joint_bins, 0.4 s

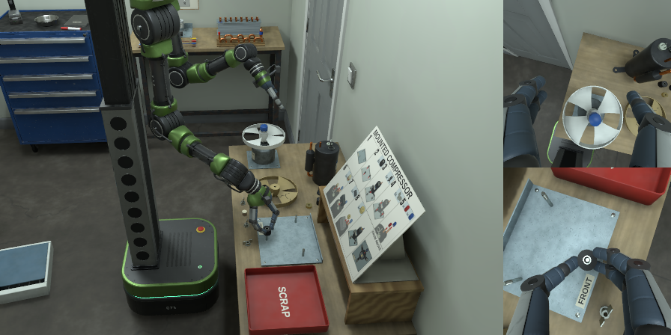R joints 46 -6 93 36 -52 85, 426 -534 882, 20 -45 -87, -91 -42 1, 18, tips 0 -19 144, 12 17 146, -12 15 146. L joints -27 0 123 17 -76 117, 519 13 1100, 52 9 -85, 16 -99 0, 120, tips 0 69 146, 12 -68 147, -12 -68 147. Torso joints 771. Base. Camera 275 -1729 2017, 7 81 -59, 100 -8 1

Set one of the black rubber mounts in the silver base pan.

128 129 124 129 130 126 5 128 128 128 128 128 128 128 128 128 128 128 128 128 128 128 242 128 128 128 128 128 128 128 128 128 128 128 128 128
